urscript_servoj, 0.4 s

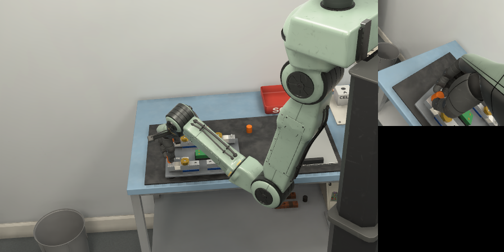R joints -8 9 110 -20 -86 30, 614 24 100, 1 0 -100, 90 -44 1, 12, tips 20 39 148, 31 68 150, 8 71 150, -14 52 67. Torso joints 683. Base. Camera -502 911 1222, 61 -54 -58, -70 -71 -8
servoj([-0.1425, 0.1502, 1.9125, -0.3435, -1.5005, 0.5193])
rq_move(230)
set_thumb([0.020, 0.039, 0.148])
set_index([0.031, 0.068, 0.150])
set_middle([0.008, 0.071, 0.150])
set_ring([-0.014, 0.052, 0.067])
set_torso([0.683])
set_base([0.000, 0.000, 0.0000])

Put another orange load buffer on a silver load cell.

servoj([-0.1420, 0.1354, 1.8919, -0.3424, -1.4587, 0.5242])
rq_move(255)
set_thumb([0.022, 0.060, 0.141])
set_index([0.029, 0.058, 0.146])
set_middle([0.007, 0.060, 0.145])
set_base([0.000, 0.000, -0.0003])
